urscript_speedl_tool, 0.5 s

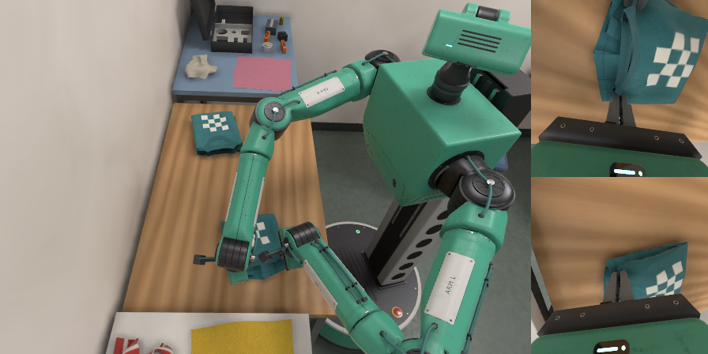R -34 959 472, 1 95 32, -23 -31 92, 4. L 106 958 513, -12 95 30, -23 -32 92, 3. Base. Camera 999, 4 76 65, 100 -5 0

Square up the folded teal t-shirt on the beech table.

speedl(in_tool([0.000, -0.004, 0.003, -0.10, 0.00, 0.01]), a=5) # right
rq_move(213) # right
speedl(in_tool([-0.001, -0.002, 0.002, -0.10, 0.01, 0.00]), a=5) # left
rq_move(213) # left
set_base([0.000, 0.000, 0.000])
